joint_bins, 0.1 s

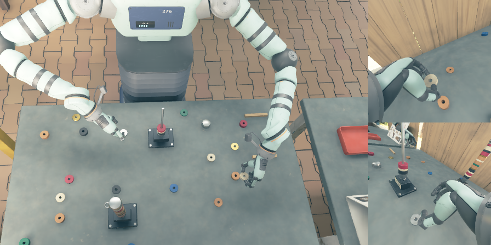R joints 52 76 -65 124 72 -33 58, 419 -146 84, -20 43 -88, 90 44 1, 28, tips 13 11 90, 13 68 92, 5 37 62. L joints 50 59 -41 79 88 -48 45, 632 286 87, 3 -46 -89, -100 -5 -1, 16, tips 14 -19 91, 14 -57 92, 5 -38 53. Torso joints 213. Base. Camera 899 -54 1142, -42 13 -90, 9 99 10

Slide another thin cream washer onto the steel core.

121 140 126 129 133 143 112 89 128 128 128 128 128 128 128 128 128 129 133 128 145 127 123 138 3 128 128 128 128 128 128 128 128 128 128 128 128 128
